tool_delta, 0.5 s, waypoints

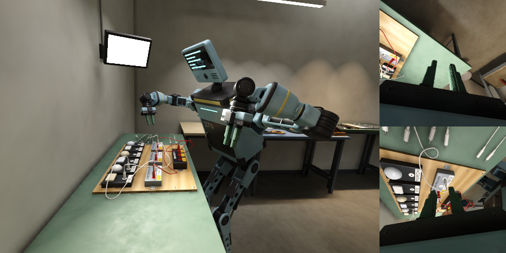R -277 284 1371, 31 86 -42, 80 1 60, 27. L 161 199 668, -17 98 -11, 54 0 -84, 27. Base. Camera 443, 1 21 98, 100 -5 0

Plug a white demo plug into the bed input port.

R563492439501562504500 L500500500 B500500500
